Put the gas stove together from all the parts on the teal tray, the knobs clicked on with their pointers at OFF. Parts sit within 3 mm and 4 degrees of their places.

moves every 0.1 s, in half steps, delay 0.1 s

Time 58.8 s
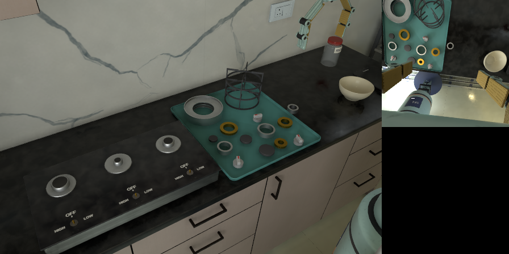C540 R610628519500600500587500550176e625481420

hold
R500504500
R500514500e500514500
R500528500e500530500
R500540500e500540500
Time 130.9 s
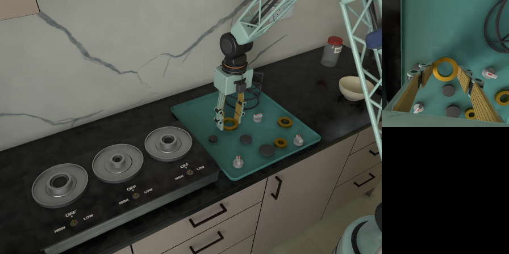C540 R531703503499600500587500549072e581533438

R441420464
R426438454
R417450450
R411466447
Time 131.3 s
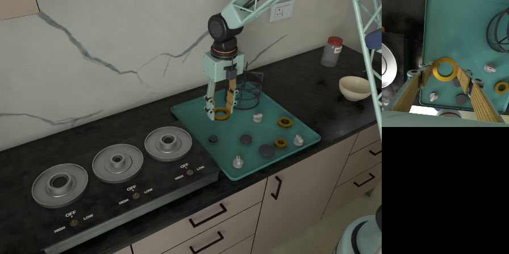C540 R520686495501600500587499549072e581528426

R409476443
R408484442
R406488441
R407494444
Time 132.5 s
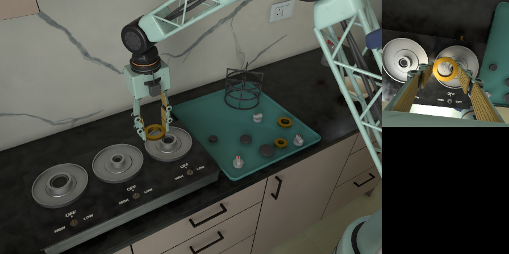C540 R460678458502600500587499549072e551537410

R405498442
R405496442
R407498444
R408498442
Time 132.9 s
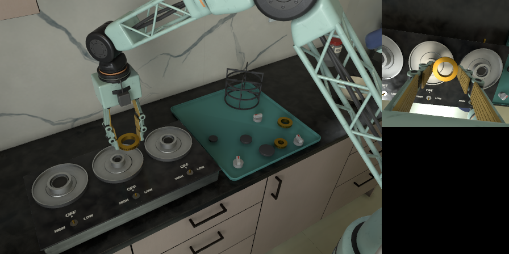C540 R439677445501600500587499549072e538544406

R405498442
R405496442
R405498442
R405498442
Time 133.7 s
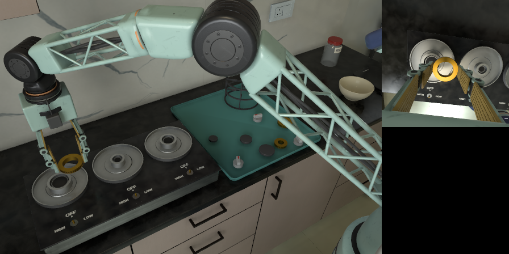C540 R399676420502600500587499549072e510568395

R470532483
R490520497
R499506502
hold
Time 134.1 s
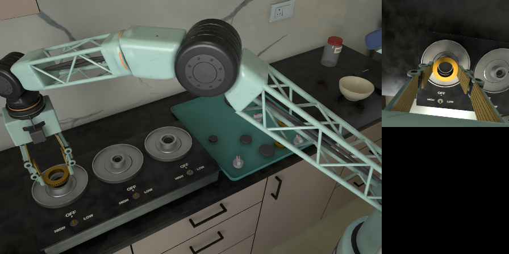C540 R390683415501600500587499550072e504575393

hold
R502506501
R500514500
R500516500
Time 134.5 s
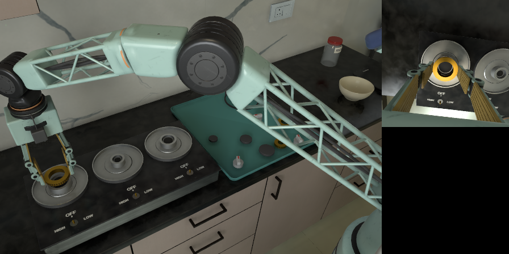C540 R391683415500600500587500549072e504575393

R500514500
R500512500
R500512500
hold
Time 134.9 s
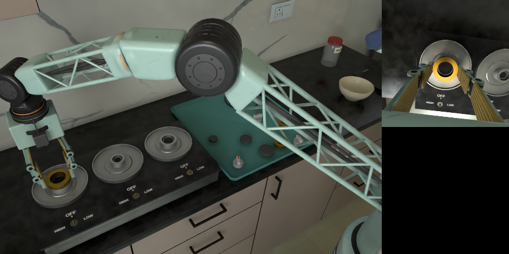C540 R390687415500600500587500549072e504576393

hold
R502502501500500500517
hold
hold
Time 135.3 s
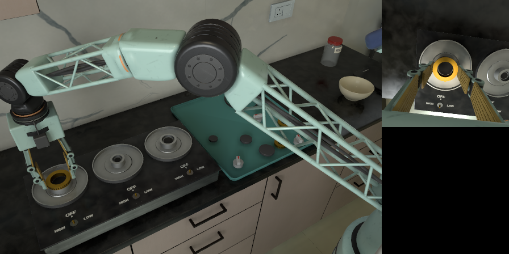C540 R391687415500600500587500549072e503576393

hold
hold
hold
R500480500
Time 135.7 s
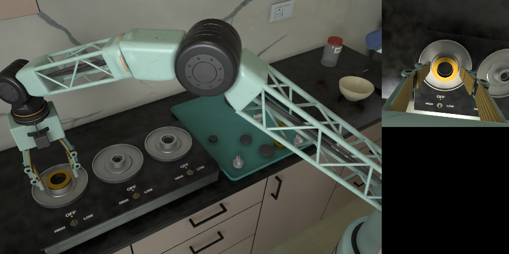C540 R391688415500600500587500549089e504576394

R506460502
R535450511
R567458522500502500474
R591472531500510500500
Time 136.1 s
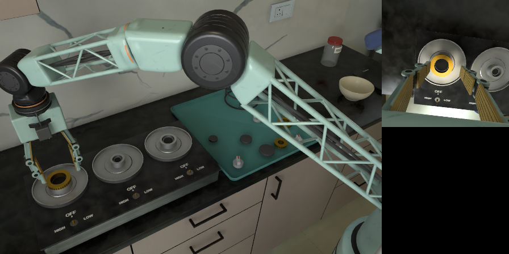C540 R396680417500600500587500549089e507571394

R601488534500518500500
R604502537500518497500
R607504537500516497500
R606506535500514497500
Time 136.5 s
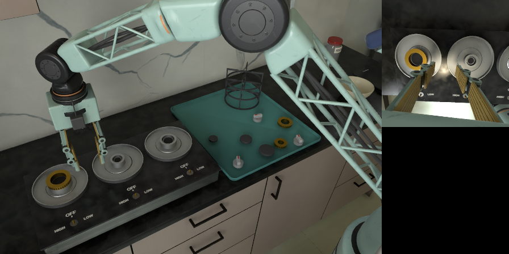C540 R418678425498600500592502539063e524553396

R607504537501514496500
R604506537499514494500
R603506536499514494500
R604506537501514496500
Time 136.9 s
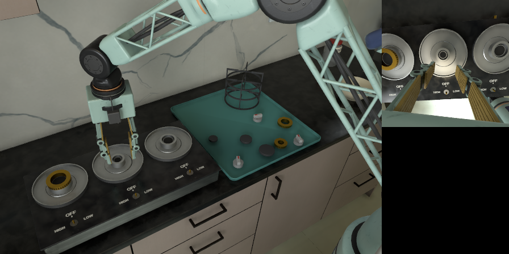C540 R441680432498600500596502529063e540541399

R604506537501514496500
R606506538499514494500
R604508537499514494500
R603506536501514496500
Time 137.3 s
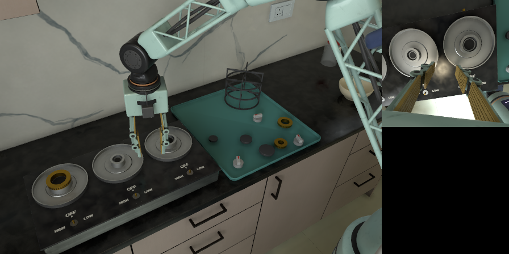C540 R464681440498600500598502518063e554532401

R604506537501514496500
R604506537501512496500
R603508538501512496500
R604508537501514496500
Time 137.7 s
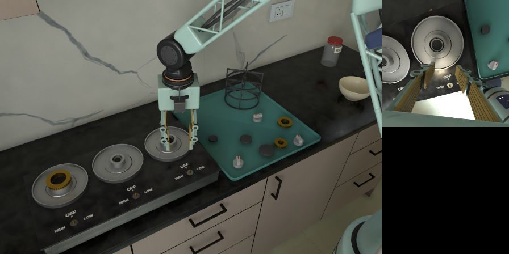C540 R487683448498600500600502508063e568526403

R606506538501514496500
R604506537501514496500
R604508537501514496500
R603508538501514496500
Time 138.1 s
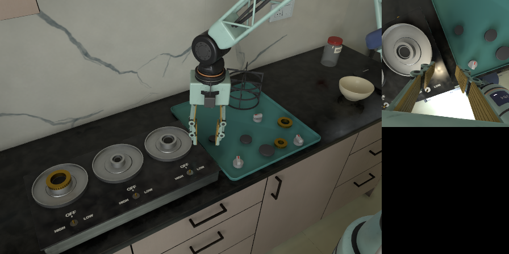C540 R510684456498600500600502498063e581521405

R606506538501514496500
R603506538502514494500
R604506537502514494500
R603508538501514496500
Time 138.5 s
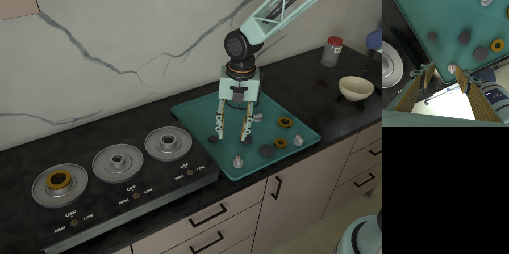C540 R533686464498600500599502487063e593518406

R605508540501514496500
R605508540502514494500
R604508537502514494500
R603514538502518494500
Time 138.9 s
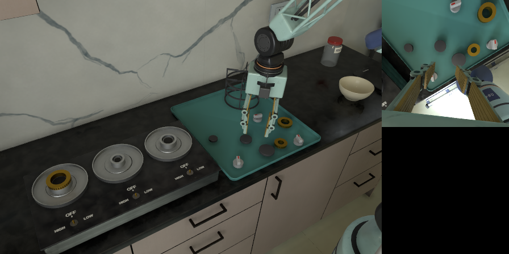C540 R558688473497600500597502475063e605515409

R602524537501520493500
R593538535502514494500
R577552530
R547552521
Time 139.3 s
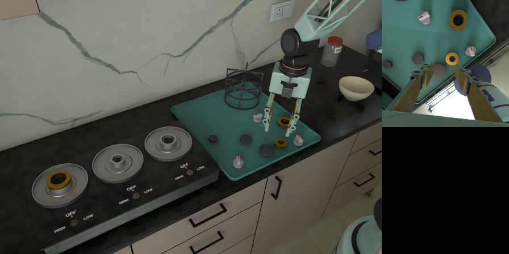C540 R576694479497600499594502466063e610516413

R522544511
R506526505502500494500
hold
hold
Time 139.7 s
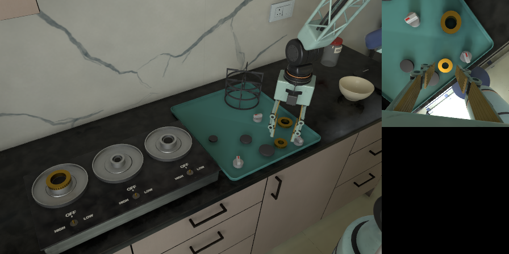C540 R581702481499600500594501465063e609519422

hold
hold
hold
R500514500
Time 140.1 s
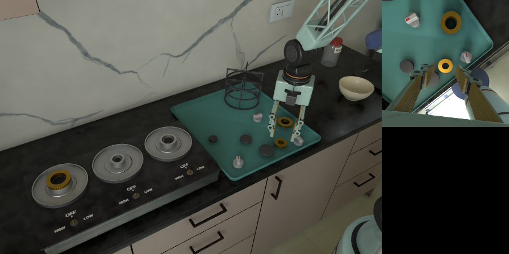C540 R581702481500600500594500465063e609519422

R500530500
R499538502
R500536500
R500528500
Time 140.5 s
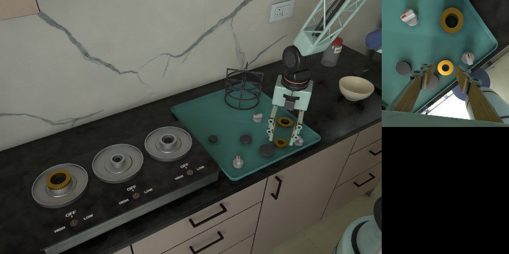C540 R581708481500600500594500465063e606521426

R500516500
R501506498
hold
hold
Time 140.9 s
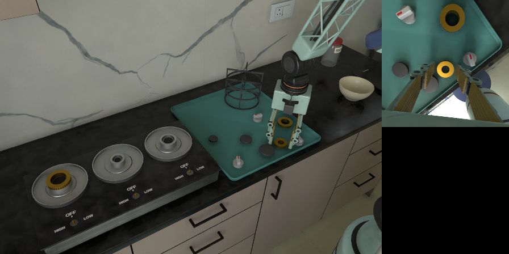C540 R581711481500600500594500465063e605523430

R500500500500500500479
hold
hold
hold
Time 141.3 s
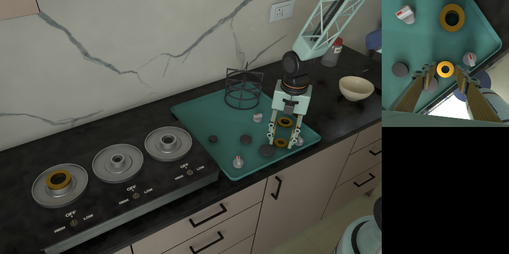C540 R581711481500600500594500465050e605523430

hold
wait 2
R499500502500500500490
hold
R500500500
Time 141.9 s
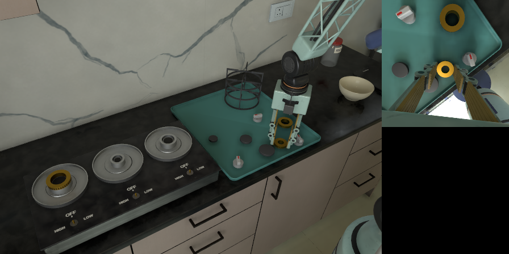C540 R581711481500600500594500466049e605523430

hold
hold
hold
R500482500
R493464499
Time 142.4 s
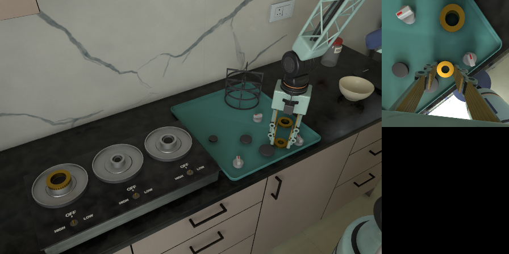C540 R581711481500600500594500465048e605523430

R469448490
R440446484
R418452477
R405464474
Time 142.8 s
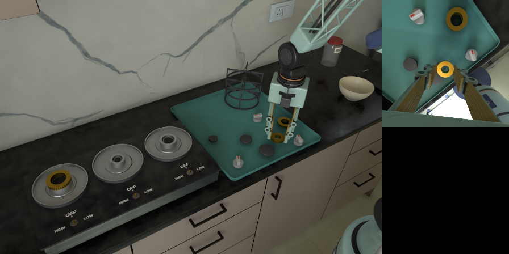C540 R575702479501600501594499465048e605519421

R401474470
R399478471
R399480471
R399482471
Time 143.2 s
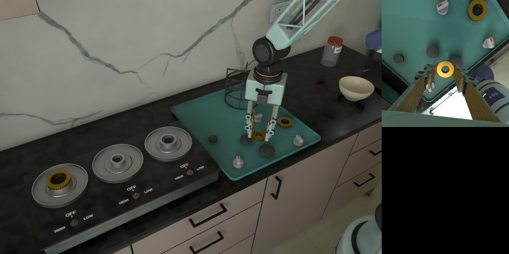C540 R554695473502600501594498465048e598518414

R398480473
R396480472
R398480470
R399482471
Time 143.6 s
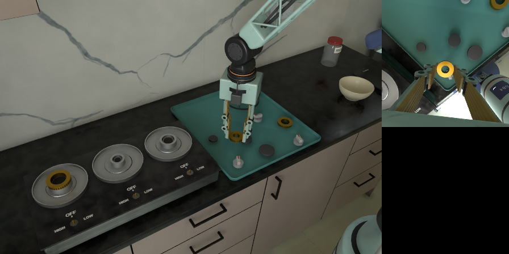C540 R532690467502600501594498465048e589520410

R399480471
R396480472
R396480472
R399482471
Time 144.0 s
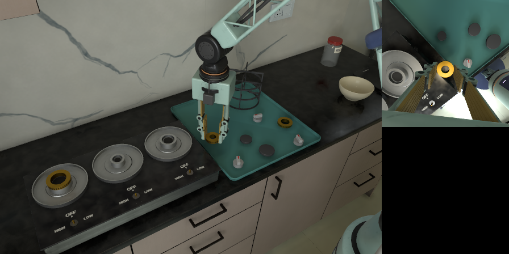C540 R510686461502600501594499465048e579522408

R399482471
R396480472
R396480472
R398480473
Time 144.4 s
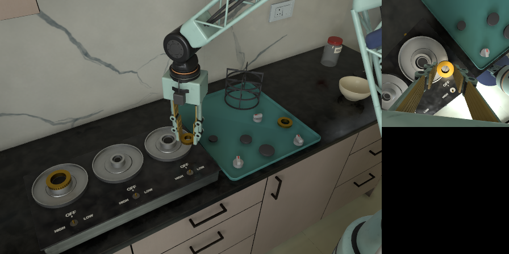C540 R488681455502600501594499465048e568526406

R399482471
R398482473
R398482473
R398482473
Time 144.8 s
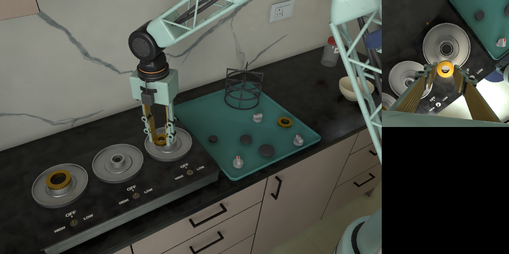C540 R466677448502600500594498465048e556532405

R396486472
R399496471
R407516475
R420534478
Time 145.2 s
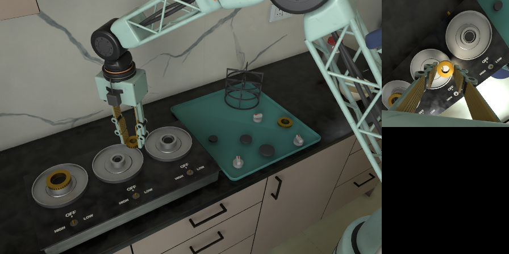C540 R444673442502600500594498465048e543540403

R449542486
R478538495
R494522501
hold
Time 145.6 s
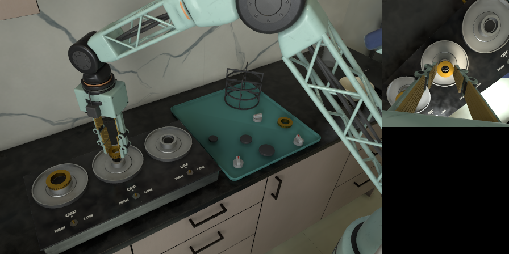C540 R432682439501600500594499466048e533548403

hold
hold
R500508500
R501516498
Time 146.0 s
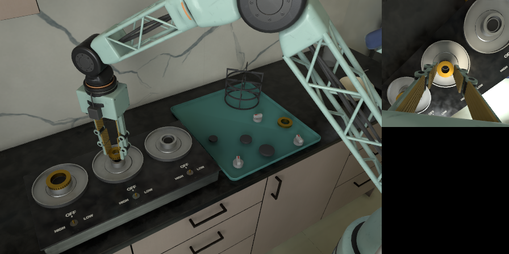C540 R432682439500600500594500466048e533547403

R501518498
R500514500
R500512500
R500512500
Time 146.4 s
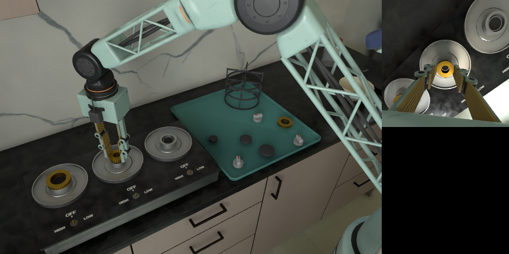C540 R432686439500600500594500466048e532548404

R500506500
hold
hold
R502502501500500500516
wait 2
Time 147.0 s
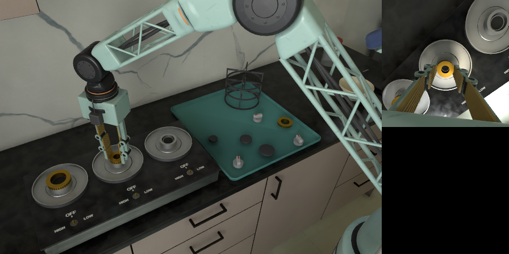C540 R432687439500600500594500466048e531549404

hold
hold
hold
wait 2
R500480500
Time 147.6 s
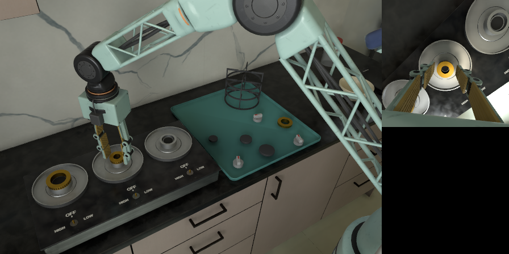C540 R432687439500600500594500466065e531549404

R506462502
R533452514
R561460530500500500519
R586476540
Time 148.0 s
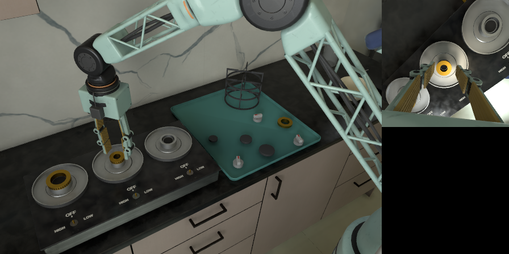C540 R435681440500600500594500466065e535545403

R596494543
R600506546
R598508547
R598512547
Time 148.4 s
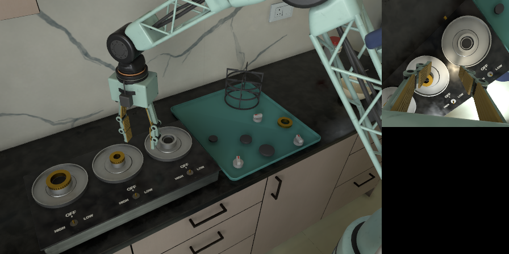C540 R455678449499600500594501466084e550536406

R600512546
R600510546
R600510546
R600512546
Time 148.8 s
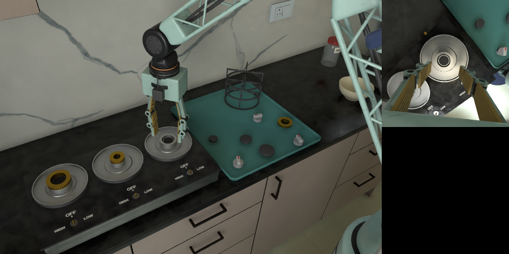C540 R477681459498600500594501465084e562530410

R600512546
R598512547
R598512547
R598512547
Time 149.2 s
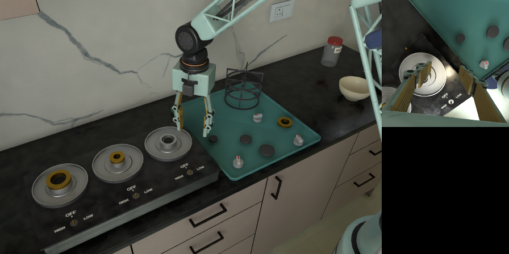C540 R498683469498600500594502466084e574526413

R600510546
R600512546
R600512546
R598512547
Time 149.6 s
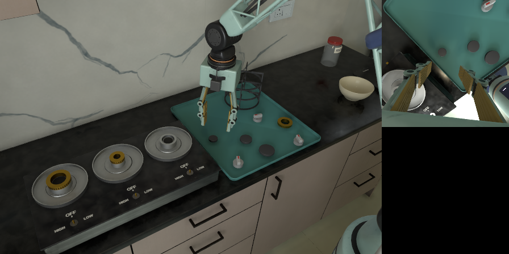C540 R520686479498600499594502466084e584523417

R600512549
R598512547
R598510547
R598512547
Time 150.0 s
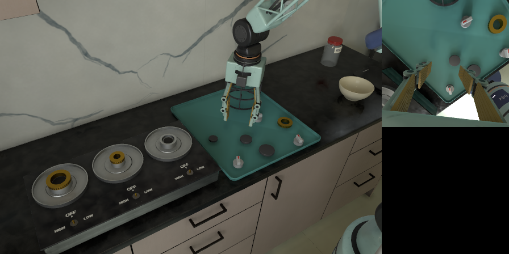C540 R541688489498600499594502466084e594522422

R601512547
R601512547
R598512547
R598514547
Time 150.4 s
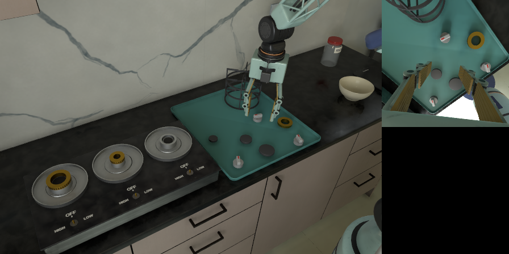C540 R563691499498600499594502466084e603522427

R598516547
R592526545
R581536541
R557540529
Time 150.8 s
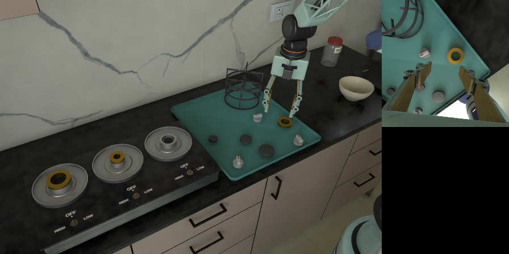C540 R586696510498600499594502466084e613524436

R530536517
R509522508
hold
hold
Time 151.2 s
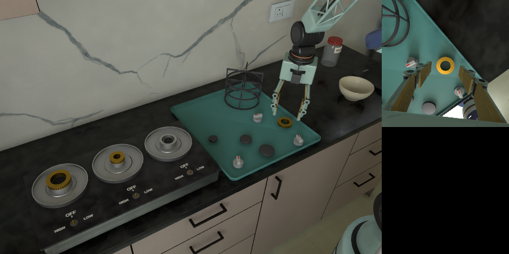C540 R592702513499600499594501465084e613526441

hold
R500516500
R501532498
R500540500
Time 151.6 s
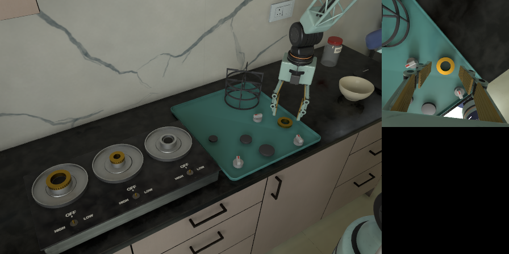C540 R592703513500600500594500466084e613527441

R500536500
R500526500
R500518500
R500508500
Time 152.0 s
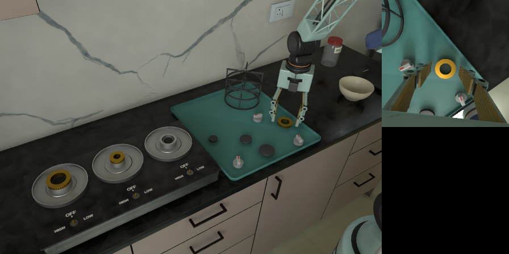C540 R592711513500600500594500466084e611530447

hold
hold
R500500500500500500471
R500500500
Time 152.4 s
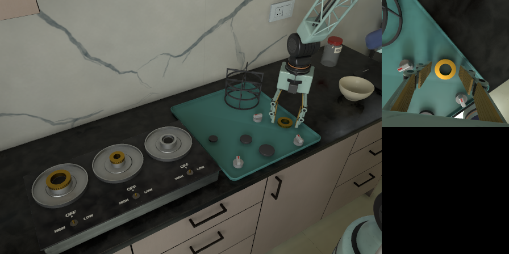C540 R592712513500600500594500466084e611530448

hold
hold
hold
hold
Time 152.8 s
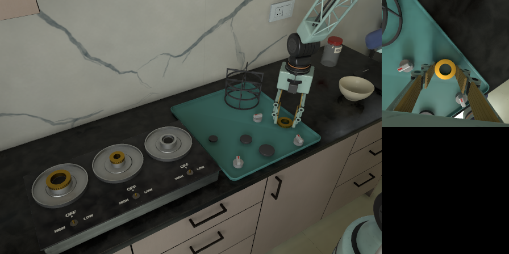C540 R592712513500600500594500466061e611530448

hold
R500500500500500500491
hold
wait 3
R500482500
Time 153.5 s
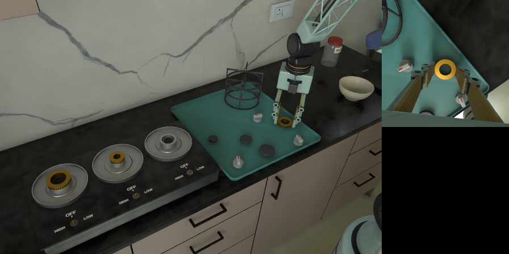C540 R592712513500600500594500466060e611530448

R493462496
R466446485
R438444475
R416450464
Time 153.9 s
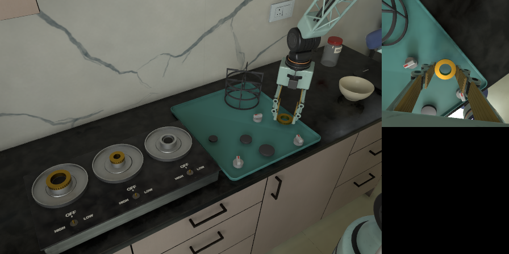C540 R589705512500600500594500465060e611527442

R405464461
R401474457
R401478457
R399478458
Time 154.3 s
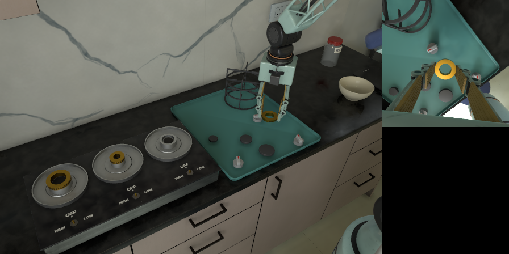C540 R570696503502600501594498465060e603524431

R398478457
R399478456
R399478458
R398478457
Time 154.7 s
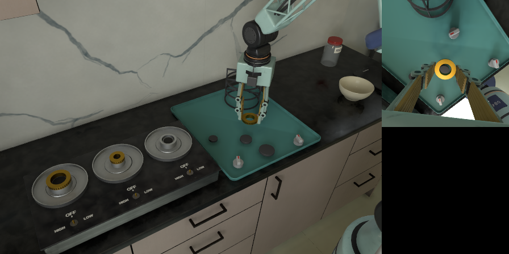C540 R548691494502600501594498465060e594523425

R398480457
R398478457
R399478458
R399478458
